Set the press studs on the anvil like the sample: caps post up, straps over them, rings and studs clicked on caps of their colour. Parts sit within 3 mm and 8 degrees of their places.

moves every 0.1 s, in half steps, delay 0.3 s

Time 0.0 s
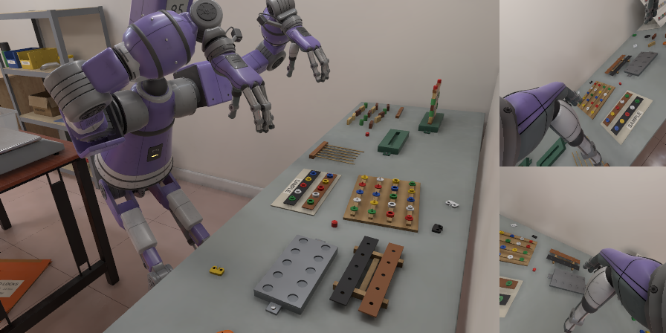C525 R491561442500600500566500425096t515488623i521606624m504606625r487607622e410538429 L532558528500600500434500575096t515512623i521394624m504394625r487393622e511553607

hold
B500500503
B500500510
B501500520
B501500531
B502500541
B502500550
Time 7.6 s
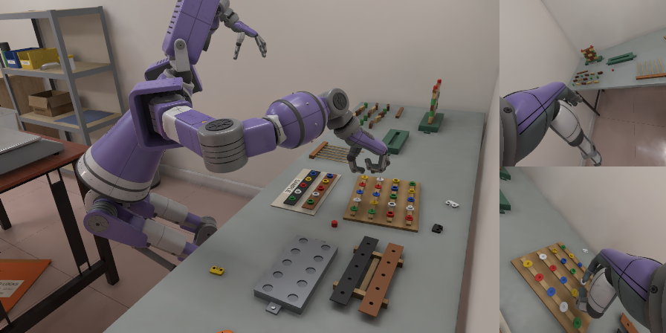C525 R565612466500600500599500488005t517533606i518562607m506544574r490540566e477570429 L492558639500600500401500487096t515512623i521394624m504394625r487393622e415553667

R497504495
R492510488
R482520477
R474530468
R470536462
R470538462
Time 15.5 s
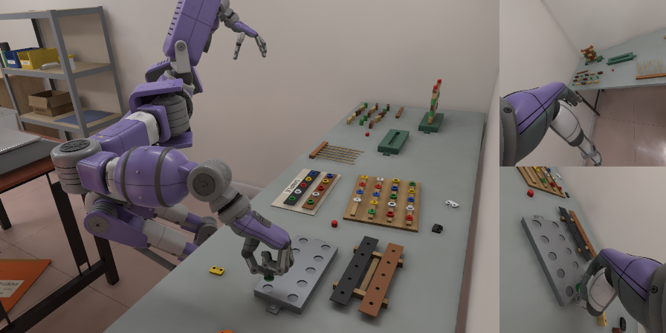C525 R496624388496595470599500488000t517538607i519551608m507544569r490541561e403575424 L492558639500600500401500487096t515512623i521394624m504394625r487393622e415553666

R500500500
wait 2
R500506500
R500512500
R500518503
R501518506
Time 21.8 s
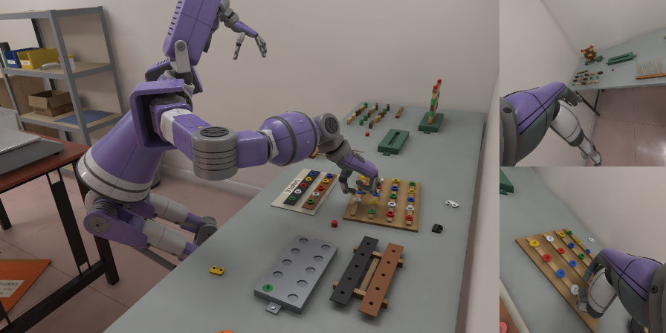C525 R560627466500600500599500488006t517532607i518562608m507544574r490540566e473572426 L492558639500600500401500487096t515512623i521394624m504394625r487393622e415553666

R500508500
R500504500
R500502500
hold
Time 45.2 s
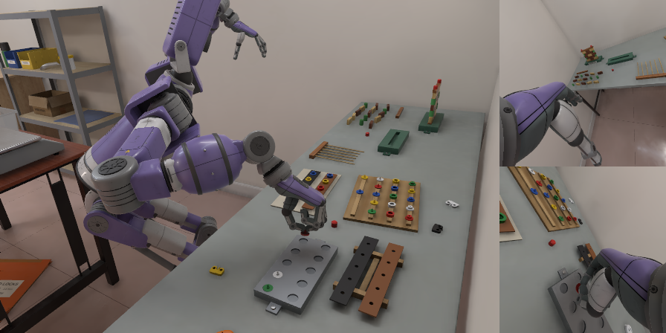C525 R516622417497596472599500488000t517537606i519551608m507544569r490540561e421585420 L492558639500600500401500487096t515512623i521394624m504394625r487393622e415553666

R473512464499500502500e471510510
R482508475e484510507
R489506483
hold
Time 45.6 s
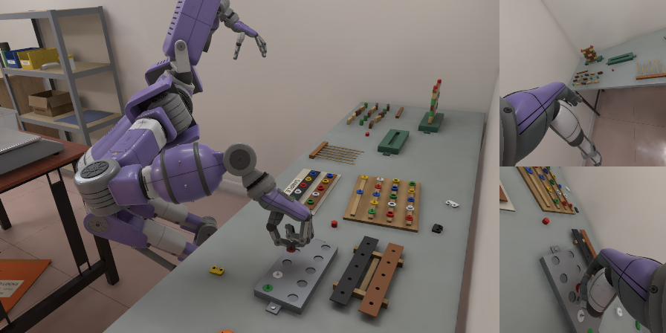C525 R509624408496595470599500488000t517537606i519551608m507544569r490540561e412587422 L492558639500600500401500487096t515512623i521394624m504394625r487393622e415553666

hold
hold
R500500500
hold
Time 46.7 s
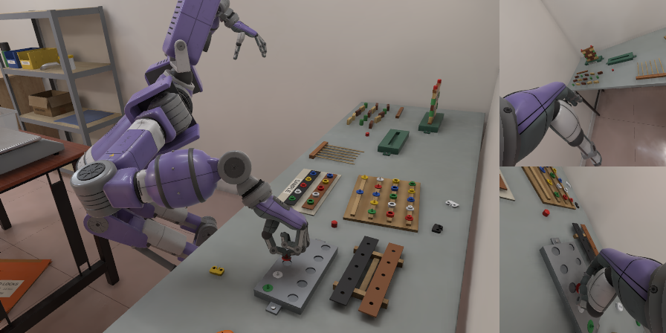C525 R507627406496595469599500488000t517537606i519551608m507544569r490540561e411588423 L492558639500600500401500487096t515512623i521394624m504394625r487393622e415553667

R500506503
R501504506
R501502506506500499500
R500502503513500497500
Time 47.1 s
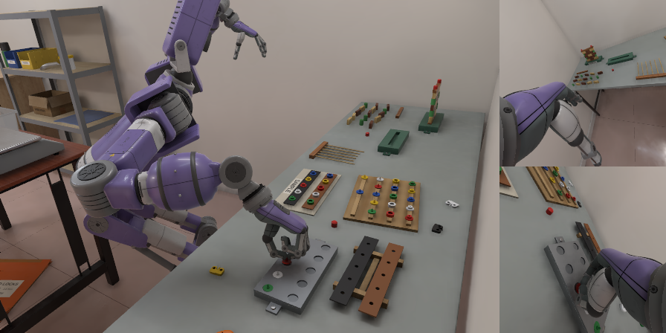C525 R507629407496595469599500488000t517537606i519551608m507544569r490540561e411588423 L492558639500600500401500487096t515512623i521394624m504394625r487393622e415553667

R500502497518500497500e497510503
R500502497521500497500i500499499m500500499r500501499
R500502497514500499500t500501500i500499500r500501500
Rt500499500i500501500m500500501r500499500
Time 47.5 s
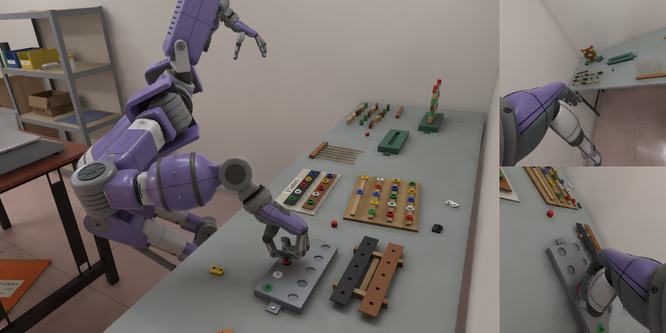C525 R507630408497597476599500488000t517537606i519551608m507544569r490540561e411588423 L492558639500600500401500487096t515512623i521394624m504394625r487393622e415553666

Rt500498500m500500501r500499501
Rt500497500i500502500
Rt500493502i499510500m500500502r500500502
Rt500495500r500500503
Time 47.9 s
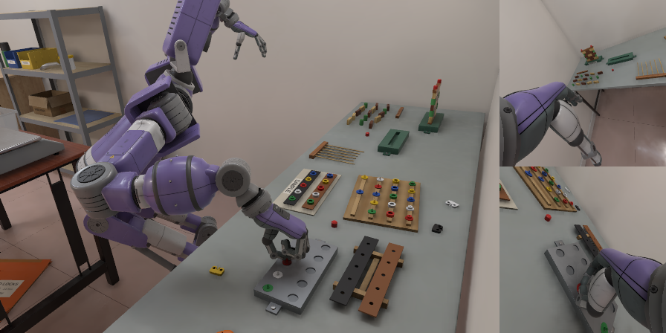C525 R507630408498598483599500488000t517536606i519552608m507544569r490540561e411589423 L492558639500600500401500487096t515512623i521394624m504394625r487393622e415553667

Rt500498500m500500502r500500503
Rm500500503r500500503
hold
hold
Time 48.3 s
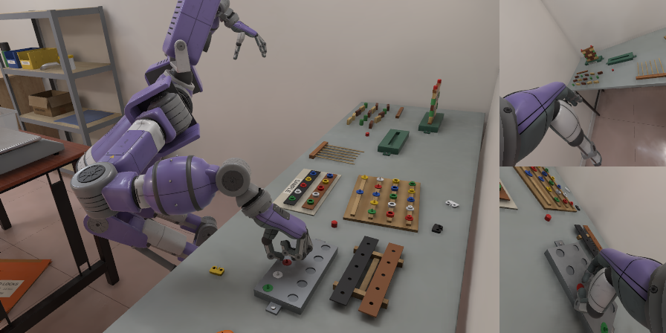C525 R507630408498598482599500488006t517531607i518560608m507544571r490540564e411589423 L492558639500600500401500487096t515512623i521394624m504394625r487393622e415553666

hold
R500490500
R503480503503500500500
R514470512
R528466523503500500500
R549470541503500500500
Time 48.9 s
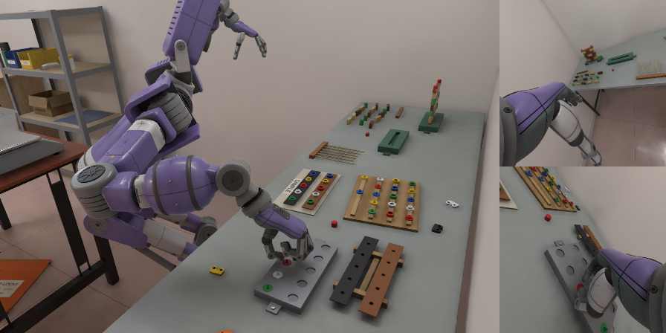C525 R507629408498598483599500488006t517532606i518562608m507544574r490540566e411589423 L492558639500600500401500487096t515512623i521394624m504394625r487393622e415553666

R566482555506500499500
R580492564506500499500
R584496568506500499500
R583498569507500498500
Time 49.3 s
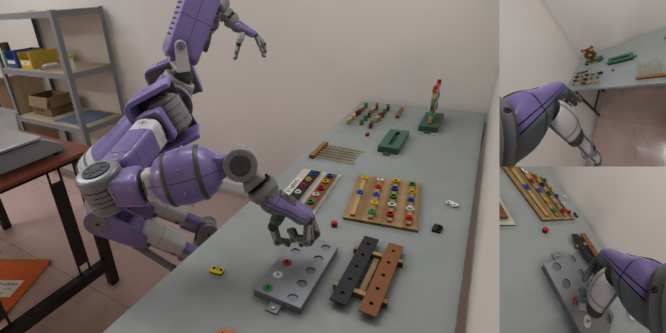C525 R515623414498599485599500488006t517532606i518562608m507544574r490540566e420585420 L492558639500600500401500487096t515512623i521394624m504394625r487393622e415553666

R585500573507500498500
R584500571508500499500
R586498572508500499500
R581498568507500498500
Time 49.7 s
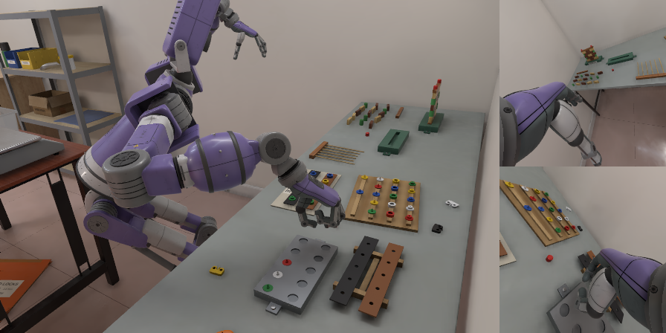C525 R531622428498599490599500488006t517532606i518562608m507544574r490540566e438577417 L492558639500600500401500487096t515512623i521394624m504394625r487393622e415553666

R581498568507498498500
R577500564507500498500
R574502562505500497500
R564504554504500498500
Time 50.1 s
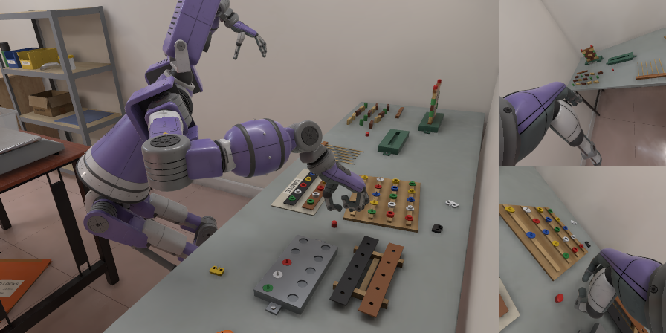C525 R547622441499600494599501488006t517532606i518562608m507544574r490540566e453572419 L492558639500600500401500487096t515512623i521394624m504394625r487393622e415553666

R555506546504500498500e559484529
R543508536e548486524
R534510528
R523510519501500498500
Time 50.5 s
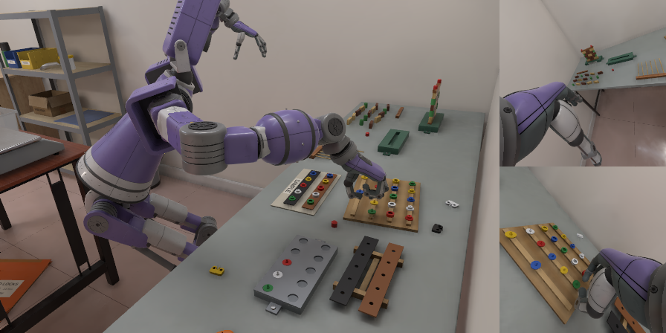C525 R562623453499600498599501488006t517532606i518562608m507544574r490540566e470568425 L492558639500600500401500487096t515512623i521394624m504394625r487393622e415553666

R515506513
hold
hold
hold
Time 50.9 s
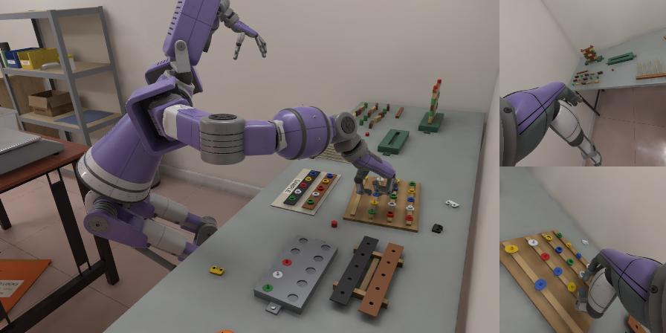C525 R569624460500600500599500488006t517532606i518562608m507544574r490540566e478566429 L492558639500600500401500487096t515512623i521394624m504394625r487393622e415553666

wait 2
R502506504
R502514507
R502520507
R501522506
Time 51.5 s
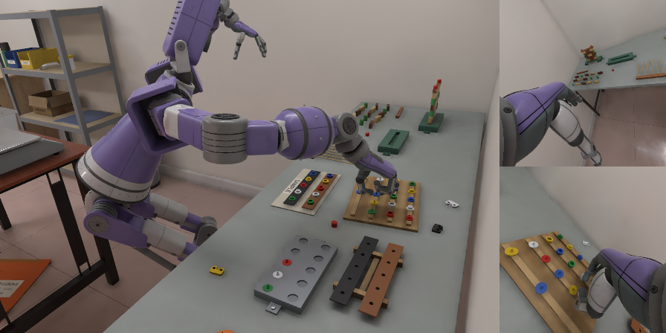C525 R570625460500600500599500488006t517532606i518562608m507544574r490540566e478567430 L492558639500600500401500487096t515512623i521394624m504394625r487393622e415553666

R500518503
R499514502
R500508500
R500506500
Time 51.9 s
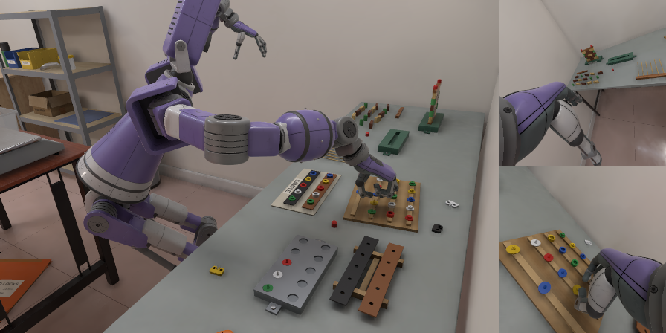C525 R570629462500600500599500488006t517532606i518562608m507544574r490540566e480568431 L492558639500600500401500487096t515512623i521394624m504394625r487393622e415553666

hold
hold
Rt500503500i500497500
Rt500505500i500495500
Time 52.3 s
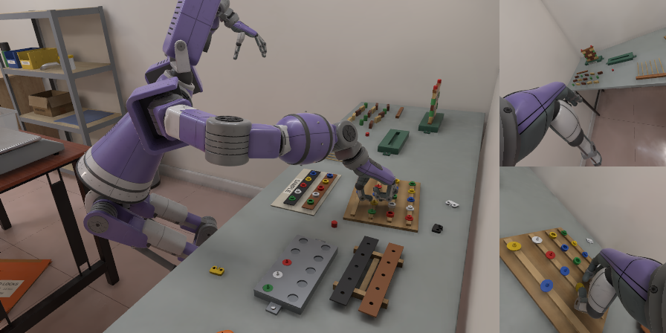C525 R570630462500600500599500488006t517532606i518562608m507544574r490540566e480568431 L492558639500600500401500487096t515512623i521394624m504394625r487393622e415553666

hold
Ri500495500
Ri500495500
Rt500501500i500495500
Rt500502500i500496500
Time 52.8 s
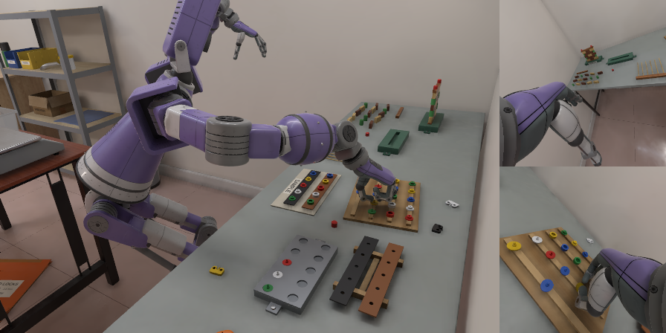C525 R570630462500600500599500488000t517536606i518557608m507544574r490540566e480568431 L492558639500600500401500487096t515512623i521394624m504394625r487393622e415553666

Rt500503500i500497500
Rt500504500
Rt500500499i500498499
Rt501501498i501497497m499500498r500500498
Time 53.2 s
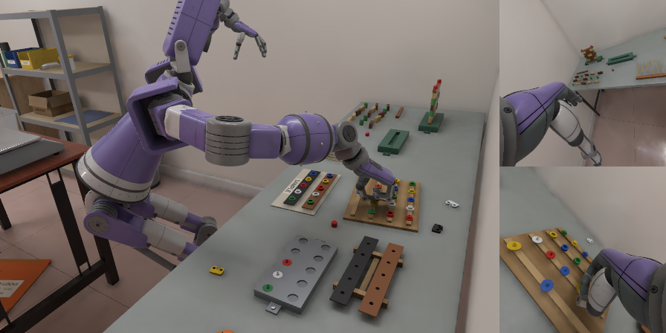C525 R570630462500600500599500488000t517538606i519552608m507544574r490540566e480568431 L492558639500600500401500487096t515512623i521394624m504394625r487393622e415553666

Rm500500497r500500497
Rt501503499m500500497
R500498500i500497499m500500497r500500497
R500490500
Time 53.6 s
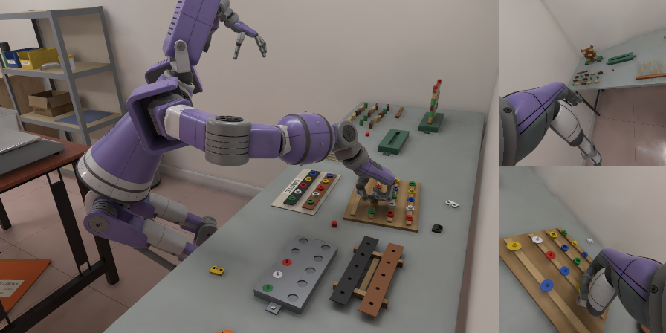C525 R570630462500600500599500488000t517538606i519551608m506544573r490540565e480568431 L492558639500600500401500487096t515512623i521394624m504394625r487393622e415553666

R497480497
R486468488
R471462476m500500499r500501499
R448470456494500501500
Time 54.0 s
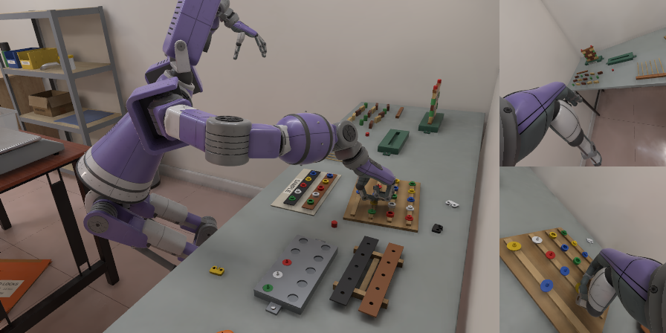C525 R570629462500600500599500488000t518538607i519551608m506544569r490540562e479568430 L492558639500600500401500487096t515512623i521394624m504394625r487393622e415553666

R428482443490500502500
R417492434487500503500
R414496431485500503500
R413498430482500503500
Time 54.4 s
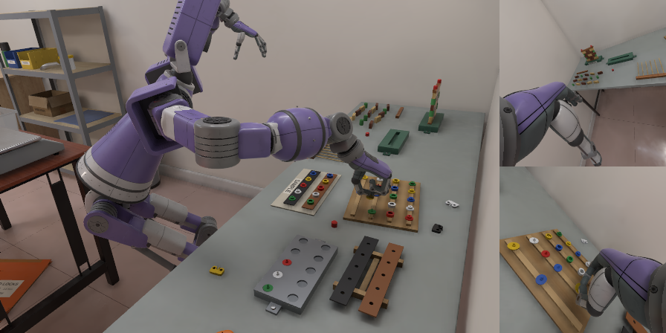C525 R562623455500600498599499488000t518538607i519551608m506544568r490541561e469568424 L492558639500600500401500487096t515512623i521394624m504394625r487393622e415553666

R413500430482500503500
R414502431483500504500e407530487
R413500430483500504500e407536493
R416500432485500503500
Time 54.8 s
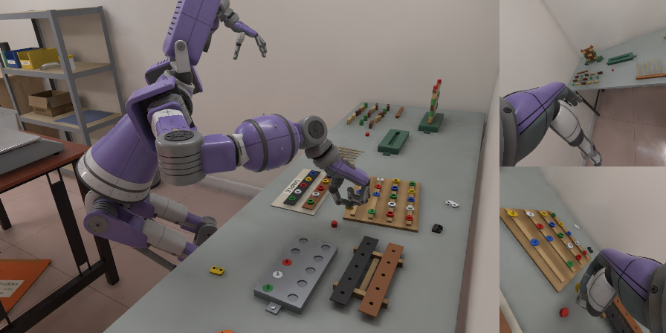C525 R545622441499599486599499488000t518538607i519551608m506544568r490541560e450573418 L492558639500600500401500487096t515512623i521394624m504394625r487393622e415553666

R422502437486500501500
R431506445487500503500
R440508453490500502500
R452510460e451518511
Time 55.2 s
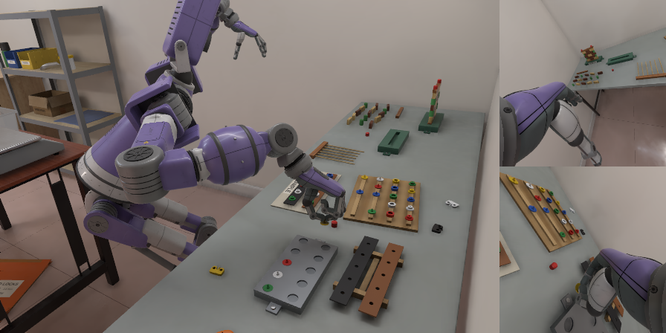C525 R527622426498597475599499488000t518538607i519551608m506544568r490541560e431580418 L492558639500600500401500487096t515512623i521394624m504394625r487393622e415553666

R463510469e463514510
R475510479499500502500e471510507
R485508487e483504504
R492504494e490504502
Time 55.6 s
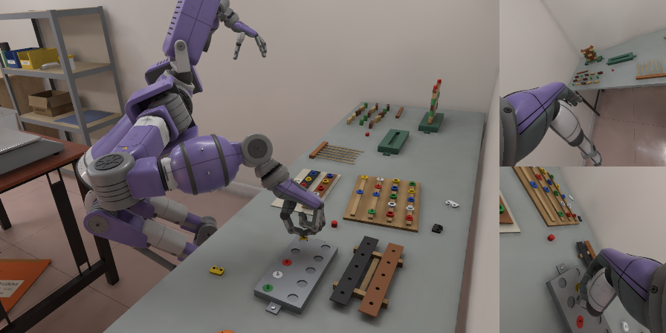C525 R516624417497595470599500488000t518538607i519551608m506544568r490541560e419583420 L492558639500600500401500487096t515512623i521394624m504394625r487393622e415553666

hold
hold
hold
hold
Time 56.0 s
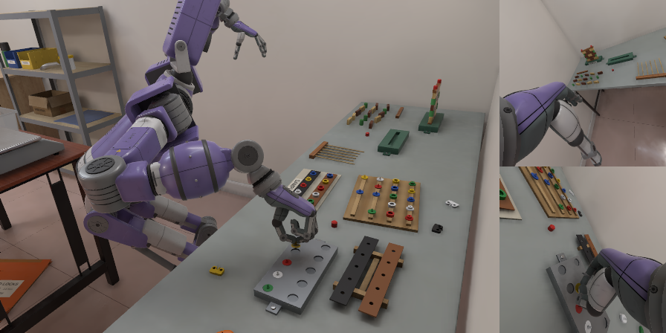C525 R513625414496595469599500489000t518538607i519551608m506544568r490541560e417584420 L492558639500600500401500487096t515512623i521394624m504394625r487393622e415553666

R502506501
R500512503
R499516504
R501516506
R502516504
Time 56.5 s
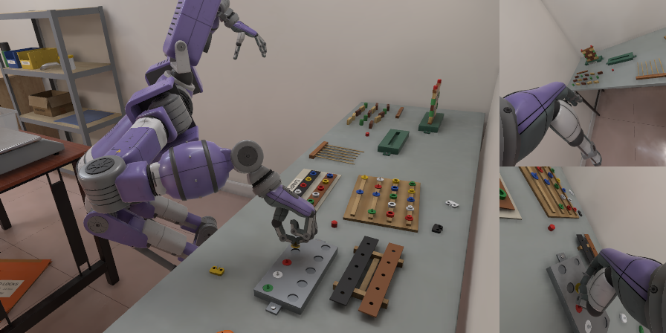C525 R513626414496595469599500488000t518538607i519551608m506544568r490541560e417584420 L492558639500600500401500487096t515512623i521394624m504394625r487393622e415553666

R502512504t499504498
R500508503
R499504504
R500502503506500499500
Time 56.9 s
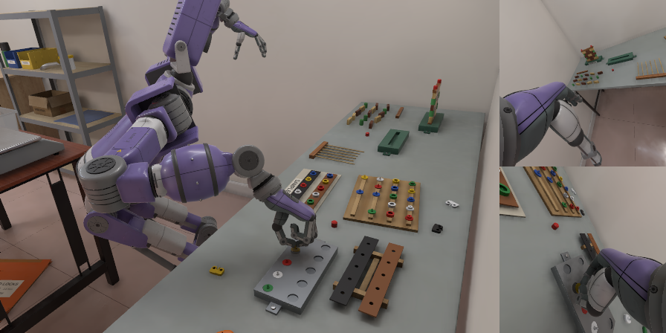C525 R513629415496595469599500488000t518538607i519551608m506544568r490541560e417584420 L492558639500600500401500487096t515512623i521394624m504394625r487393622e415553666

R500502503513500497500
R501502498518500497500
R500502497521500497500t501503498i500498499
Rt501501500i500499500e497510503
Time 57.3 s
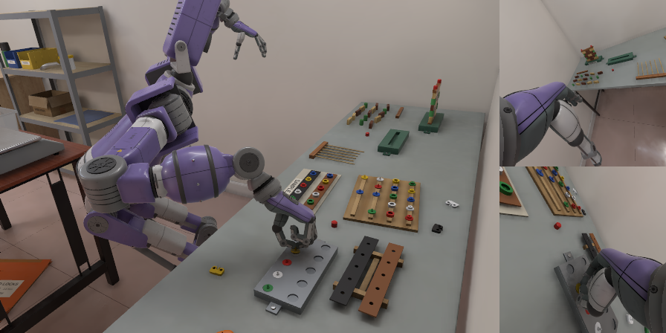C525 R513630416496596472599500488000t516538607i519551608m506544568r490541560e416584420 L492558639500600500401500487096t515512623i521394624m504394625r487393622e415553666

R500502500506500499500t500499500i500501500
R500500500t500498500
Rt500497500i500502500
Rt500495500i499507500m500500502r500500501
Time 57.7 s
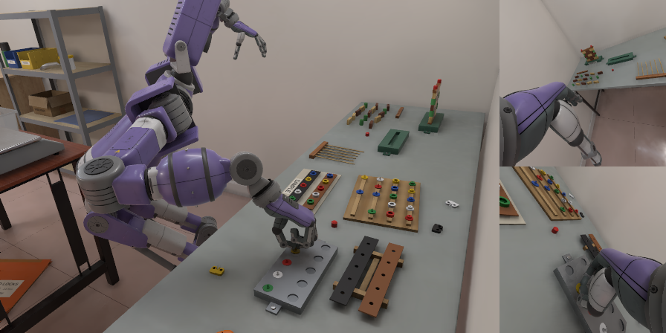C525 R513630416498598482599500488000t516538607i519551608m506544568r490541560e415585421 L492558639500600500401500487096t515512623i521394624m504394625r487393622e415553666

Rt501494500i499510500r500499503
Rt501497500m500500502r500499504
Rm500500502r500499504
Rm500500502
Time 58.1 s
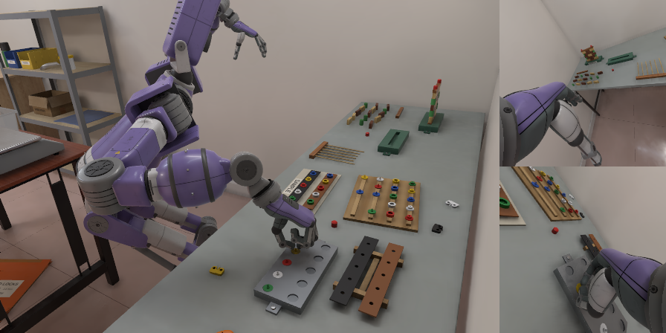C525 R513630416498599483599500489001t516534607i519556608m506544569r490541561e415585421 L492558639500600500401500487096t515512623i521394624m504394625r487393622e415553666

Rm500500503
hold
hold
R500492500m500500501
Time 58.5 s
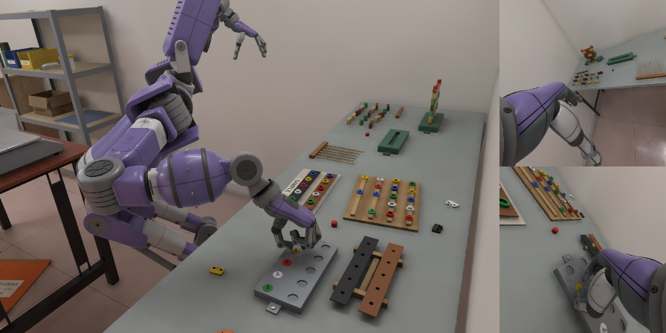C525 R513630416498598483599500488006t517532607i518562608m507544573r490540565e415585421 L492558639500600500401500487096t515512623i521394624m504394625r487393622e415553666

R503482503
R511472512r500500501
R522466526503500500500
R540470546506500499500
R554482561506500499500
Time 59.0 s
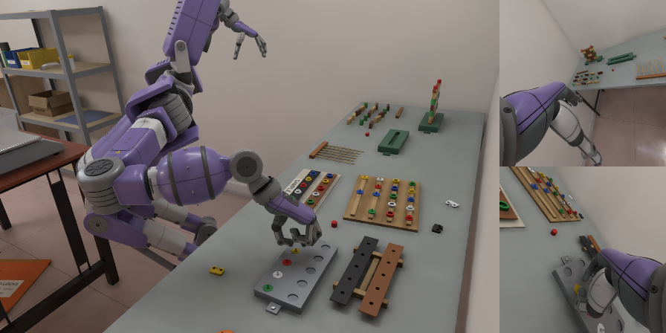C525 R514627417498599483599500488006t517532607i518562608m507544574r490540566e416585421 L492558639500600500401500487096t515512623i521394624m504394625r487393622e415553666

R565492572506500499500
R569498576506500499500
R571498580508500499500
R570498579507500498500
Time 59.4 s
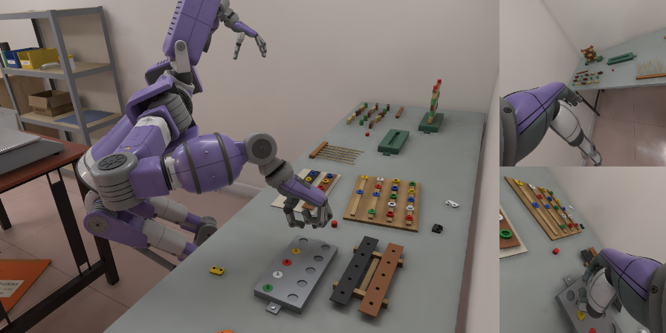C525 R522623427498599486599500488006t517532607i518562608m507544574r490540566e424582419 L492558639500600500401500487096t515512623i521394624m504394625r487393622e415553666

R571498580507500498500
R570500579507500498500
R571498580508500499500
R570500579508500499500e593470526
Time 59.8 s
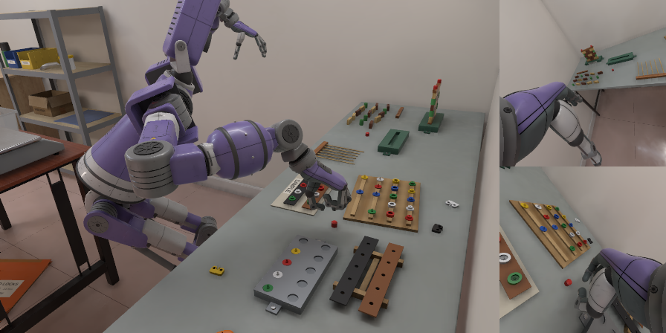C525 R538622445499600491599500488006t517532607i518562608m507544574r490540566e447574418 L492558639500600500401500487096t515512623i521394624m504394625r487393622e415553666

R568500575507500498500e587470531
R560500566505500497500e575476532
R552504559504500498500e567484532
R544506550504500498500e557488529
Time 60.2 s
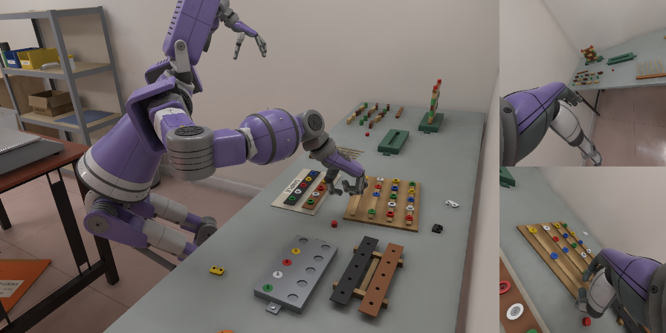C525 R551622459499600496599501488006t517532607i518562608m507544574r490540566e462570421 L492558639500600500401500487096t515512623i521394624m504394625r487393622e415553666

R536510541e545490527
R528510532503500500500
R519510521
R511506515
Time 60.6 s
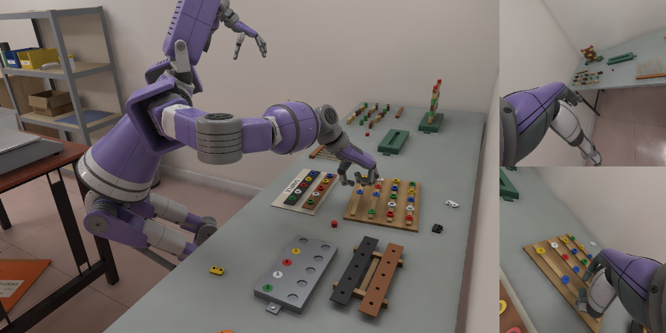C525 R562623472500600499599500488006t517532607i518562608m507544574r490540566e478565430 L492558639500600500401500487096t515512623i521394624m504394625r487393622e415553666

hold
hold
R500500500
hold
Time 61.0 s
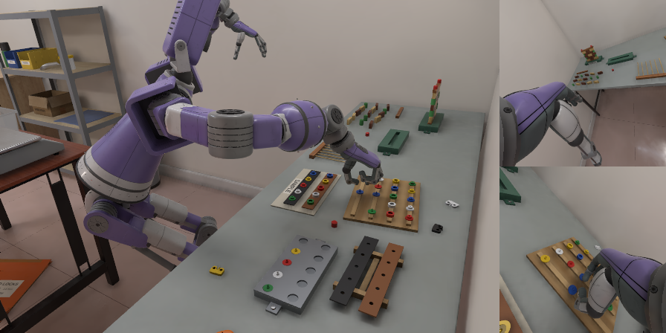C525 R565625475499600500599501488006t517532607i518562608m507544574r490540566e481565432 L492558639500600500401500487096t515512623i521394624m504394625r487393622e415553666

hold
R500506503
R501514506
R501520508
R501524506
R500520503
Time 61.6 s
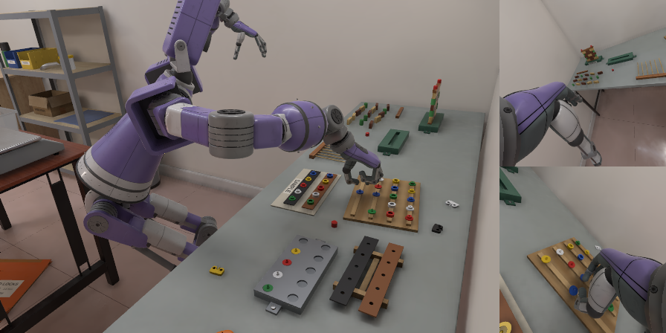C525 R565626476500600500599500488006t517532607i518562608m507544574r490540566e482565432 L492558639500600500401500487096t515512623i521394624m504394625r487393622e415553666

R500514500
R500508500
R500506500
R500502500
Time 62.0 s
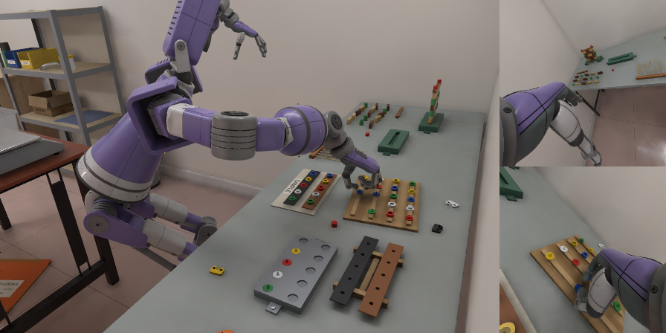C525 R565630477500600500599500488006t517532607i518562608m507544574r490540566e483567433 L492558639500600500401500487096t515512623i521394624m504394625r487393622e415553666

hold
Rt500503500i500497500
Rt500505500i500495500
Ri500495500
Ri501494500
